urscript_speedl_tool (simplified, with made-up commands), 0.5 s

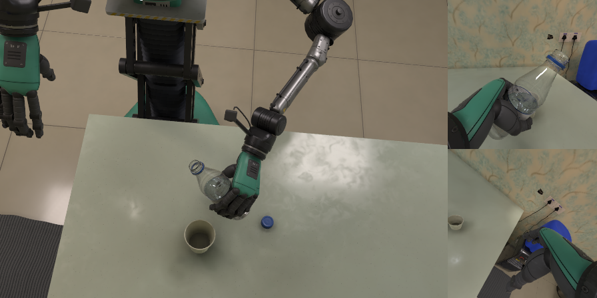R -278 722 440, 0 100 0, -7 0 -100, 96, tips 15 -12 123, 21 106 124, 4 106 125, -13 107 122, -28 104 102. L 41 1009 366, -62 72 -32, -14 30 94, 31, tips 15 -17 123, 20 -63 125, 4 -62 125, -13 -72 121, -28 -77 109. Camera 1122, 6 89 44, 100 -6 0

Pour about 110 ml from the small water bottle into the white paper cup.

right: speedl(in_tool([0.000, 0.000, 0.000, 0.00, 0.00, 0.00]), a=5)
right: rq_move(0)
right: set_thumb([0.000, 0.000, 0.000])
right: set_index([0.000, 0.000, 0.000])
right: set_middle([0.000, 0.000, 0.000])
right: set_ring([0.000, 0.000, 0.000])
right: set_little([0.000, 0.000, 0.000])
left: speedl(in_tool([-0.115, -0.109, -0.006, 0.29, -0.58, -0.05]), a=5)
left: rq_move(214)
left: set_thumb([0.000, 0.000, 0.000])
left: set_index([0.000, 0.000, 0.000])
left: set_middle([0.000, 0.000, 0.000])
left: set_ring([0.000, 0.000, 0.000])
left: set_little([0.000, 0.000, 0.000])
